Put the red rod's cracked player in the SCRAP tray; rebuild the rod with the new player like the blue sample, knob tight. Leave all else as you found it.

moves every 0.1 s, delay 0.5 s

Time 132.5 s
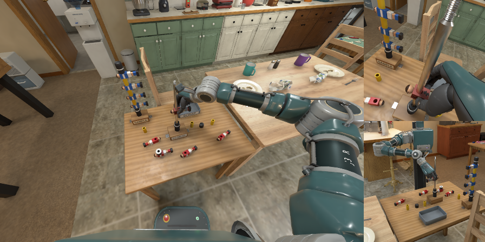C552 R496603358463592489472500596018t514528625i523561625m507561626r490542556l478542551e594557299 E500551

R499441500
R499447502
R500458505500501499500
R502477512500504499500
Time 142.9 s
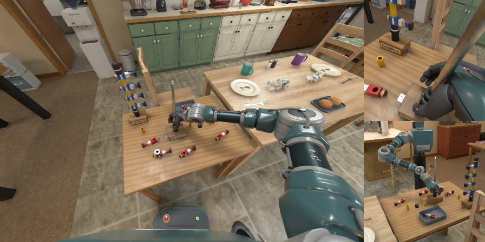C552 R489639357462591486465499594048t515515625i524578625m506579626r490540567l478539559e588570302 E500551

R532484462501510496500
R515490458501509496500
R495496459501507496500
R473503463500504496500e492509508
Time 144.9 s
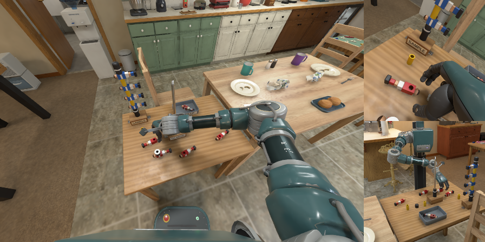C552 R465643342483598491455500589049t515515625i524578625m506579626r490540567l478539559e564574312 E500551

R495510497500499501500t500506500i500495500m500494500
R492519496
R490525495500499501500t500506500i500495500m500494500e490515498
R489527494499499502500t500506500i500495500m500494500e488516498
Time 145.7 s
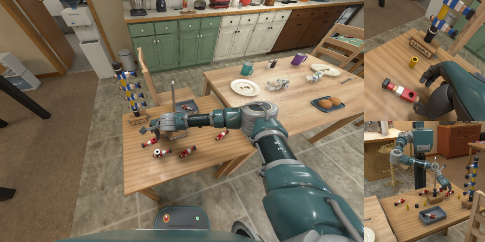C552 R462648344483598491452500588038t515520625i524574625m506574626r490540567l478539559e560578312 E500551

Rt500504500i500495500m500496500
Rt500498500i500495500m500501500
Rt500503499i499499500m500498499
Rt501509498i499498499m500496499r500500498l501500499
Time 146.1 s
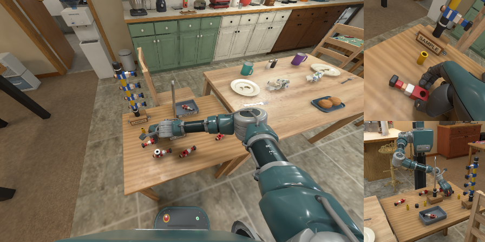C552 R458657342481598490451500587025t515527625i524568625m506566625r490540567l478539559e557583311 E500551

Rt501515496i499497498m500494498r500500497l501500497
Rt501515496i499494498m499494498
Rm499493497r500500497
Rr500500497l501501497
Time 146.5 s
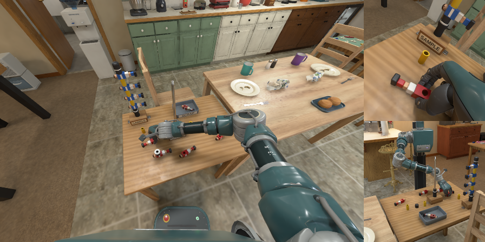C552 R458657342481598490451500587021t515527625i524563626m506564625r490540567l478539559e557583311 E500551

R499497499
R499486499500499500500r500500497
R500473498501498500500r500500497l500500498
R502465496501494500500
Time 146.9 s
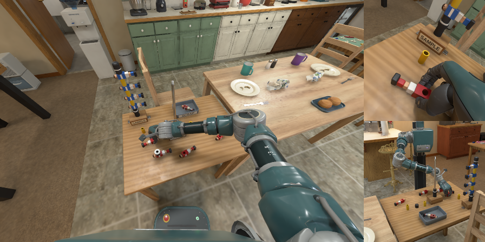C552 R458657342481598490451500587018t515530624i524564625m506563625r490540563l479539557e557583311 E500551

R504465492500490499500r500501497l500500498e511469506
R506468490499486499500e511465506
R507473488499483500500e511467504
R508476487499481500500r500501499l500501499
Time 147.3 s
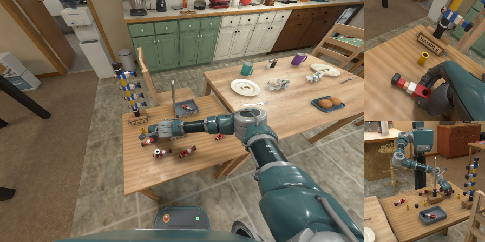C552 R458654342481598490450500587018t515530624i523564625m506563625r490540561l479540554e558582311 E500551

R509477487499480500500
R509477487499481500500
R509477487499481500500r500501499l500501499
R511477487500481500500e512479497
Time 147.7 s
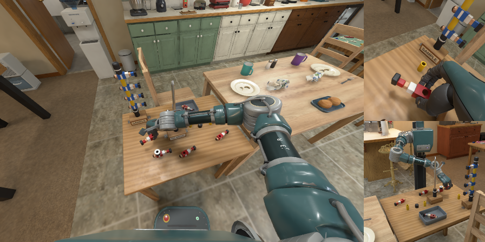C552 R461639338484598487435500576018t515530624i523564625m506563625r490540557l479540552e563567314 E500551

R517479487500480500500e517487495
R526483487499480500500t500513496r499502499e525498491
R535487488499481500500e533505486
R544493489499483500500e537509482
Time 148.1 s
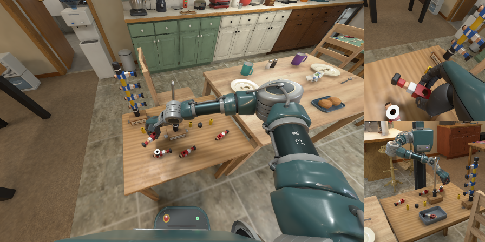C552 R465631333488598482419501558018t515530624i523564625m506563625r490541557l478541551e567558314 E500551

R550498490500484500500
R553504494500485500500
R552508499499485500500
R550513507499485499500e522515482
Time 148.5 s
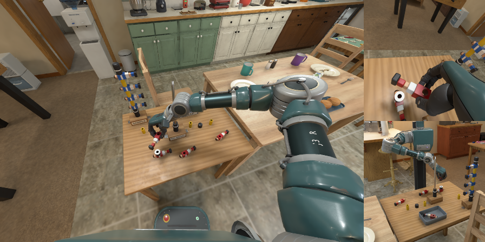C552 R474623329494598480406501534018t515530624i523564625m506563625r490543556l478542550e574553311 E500551

R547518514500483499500e513513488
R542522521500482500500e501515497
R537526527500481500500e491516505
R532528532500481500500
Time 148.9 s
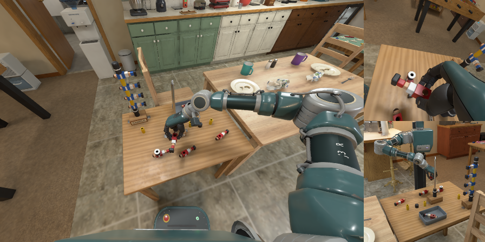C552 R497623326499598479401501510018t515530624i523563625m506563625r490543556l478542550e593558300 E500551

R528529534500482499500
R525529532500483499500
R521530527500485500500
R513532517501490500500
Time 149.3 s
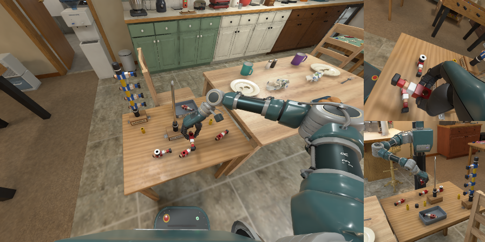C552 R516632334504598478401501486018t515530624i523563625m506563625r490543556l478542550e594565298 E500551

R506532507e481516506
R502526501e488512503
R500517500e491509502
R499508500e494505502
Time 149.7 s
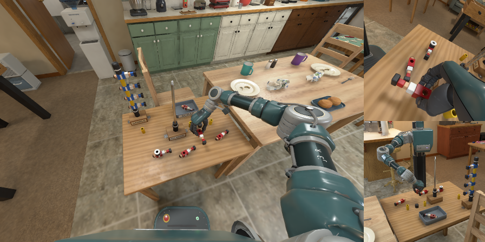C552 R526643346510597479406501465018t515530624i523563625m506563625r490543556l478542550e586570302 E500551

hold
R499500499
hold
hold
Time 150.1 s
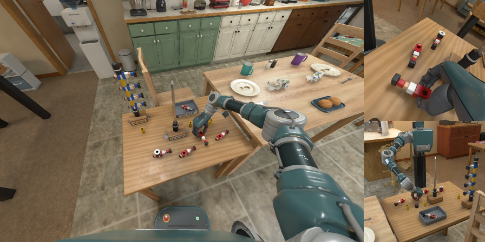C552 R529656349511597480409502459018t515530624i523563625m506563625r490543556l478542550e578578305 E500551

hold
R499501499
R499503499
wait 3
R500499499500499500500t500506499i500497500m500496499
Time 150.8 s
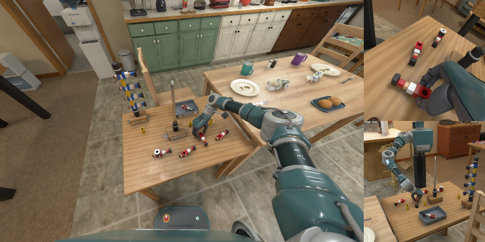C552 R529656350511597480409502459018t515530624i523563625m506563625r490543556l478542550e577578305 E500551

R500499499500498500500t499500500i500499500m500499500
Rt500499500i500501500m500501500
R499499499500501500500t500499500i500502500m500502500
R499499499500500500500t500499500i500503500m500503500
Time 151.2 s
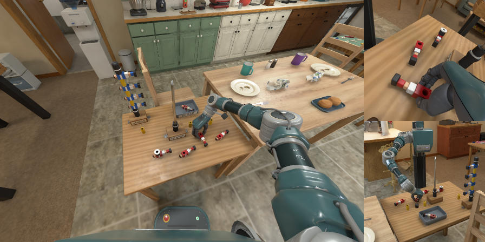C552 R529657350511597480409502459018t515530624i523563625m506563625r490543556l478542550e577579305 E500551

R499497500t500498500i500503500m500503500
R497487503t500492500i500508500m500508500r500498504l500499503
R496475507500501499500t501488500i500512500m500512500
R495466510500503499500r500498507l501498506
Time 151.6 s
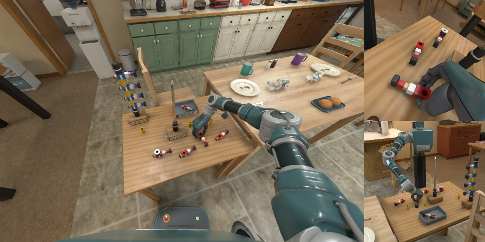C552 R529657350511597480409502458022t514528625i524565626m506565626r490543556l478542550e577579305 E500551

R496463510500505500500r500500504l501499503e502481505
R499467507500511500500t500497500r500500504l500500502
R504473503499518500500l501499503
R508476499499526500500r500500502
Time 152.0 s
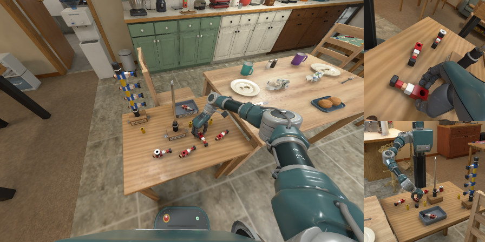C552 R529652351511597480409502458036t514521625i524572626m506573626r490542558l478541553e577577306 E500551

R510474498499532500500r500500502l501499503
R511472498499535500500e540483474
R511472498498536500500r500499501e536481474
R511472498498536500500r500499501
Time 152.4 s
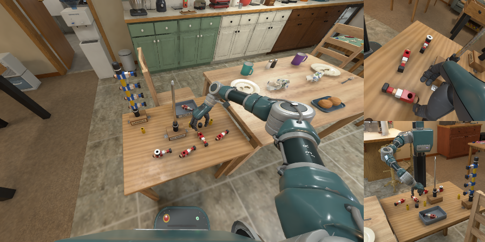C552 R529639354508597478404502472048t515515625i524578626m506578626r490541563l478540556e582570305 E500551

R512474497499536501500
R514478495499536501500
R516483493499536501500e527482467
R517488491498536501500
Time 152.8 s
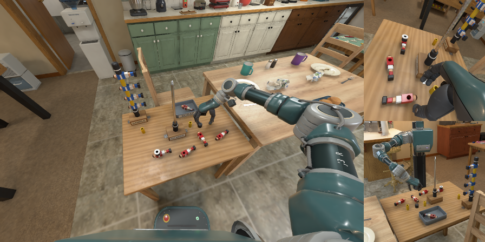C552 R532628354496597476402501520049t515515625i524578626m506578626r490541565l479539559e598563295 E500551

R519492490498536501500
R519495489498536501500
R519496489499536501500
R518501490499536501500
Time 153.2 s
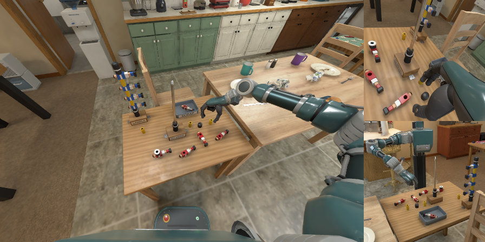C552 R538619353483597480424500566049t515515625i524578626m506579626r490540566l479539559e610555282 E500551

R518506492499536502500
R517514494500536502500
R515519495500536502500
R506523494501536502500
